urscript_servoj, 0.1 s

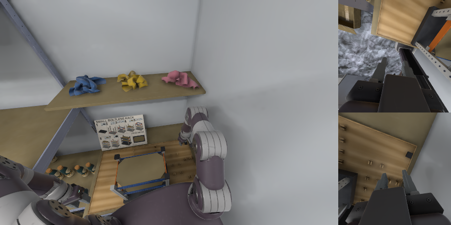R joints 15 44 43 76 3 9 -39, 468 -298 163, 15 -4 -99, 35 -93 9, 42. L joints 41 13 47 105 0 25 -41, 254 360 271, -13 -11 -99, 1 -99 11, 44. Torso joints 997. Base. Camera 21 -26 998, 68 -23 -69, -32 -95 0
servoj([0.2672, 0.7597, 0.7469, 1.3223, 0.0437, 0.1548, -0.6782]) # right
rq_move(141) # right
servoj([0.7238, 0.2308, 0.8188, 1.8301, -0.0027, 0.4312, -0.7156]) # left
rq_move(136) # left
set_torso([0.997])
set_base([0.000, 0.000, 0.0000])

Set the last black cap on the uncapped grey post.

servoj([0.3327, 0.9851, 0.6465, 1.1157, 0.0496, 0.2075, -0.4040]) # right
servoj([0.7232, 0.2312, 0.8188, 1.8299, -0.0046, 0.4314, -0.7133]) # left
